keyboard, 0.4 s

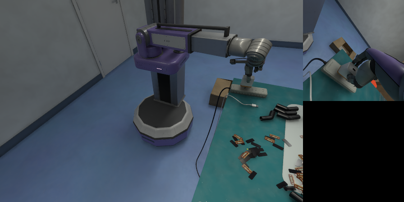R 438 491 651, 16 99 -6, 42 -1 91, 25, tips 15 27 122, 23 67 123, 6 68 122, -8 28 65, -17 31 57. Camera 584, -8 67 74, 99 12 0

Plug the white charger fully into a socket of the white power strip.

> f20 x15
